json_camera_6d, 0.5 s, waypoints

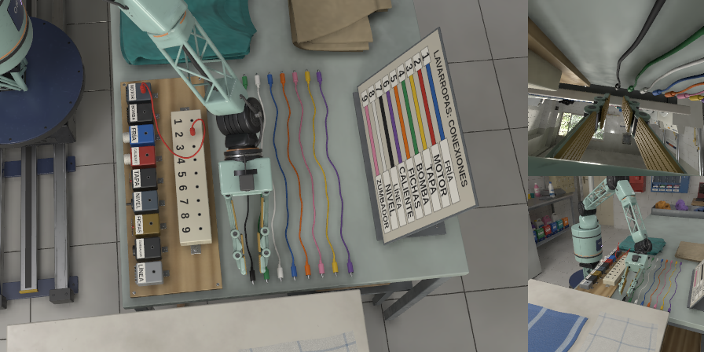R -27 201 1667, 8 100 1, 99 -8 7, 30. Base. Camera 1686, 4 -34 -94
{"arm": {"position": [-0.027, 0.201, 1.667], "rotation": [-0.074, -0.008, 0.997, 0.994, -0.084, 0.073], "gripper": 0.030}, "base": [0.000, 0.000, 0.000]}

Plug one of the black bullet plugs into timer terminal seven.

{"arm": {"position": [-0.029, 0.209, 1.692], "rotation": [-0.073, -0.003, 0.997, 0.994, -0.080, 0.073], "gripper": 0.020}, "base": [0.000, 0.000, 0.000]}
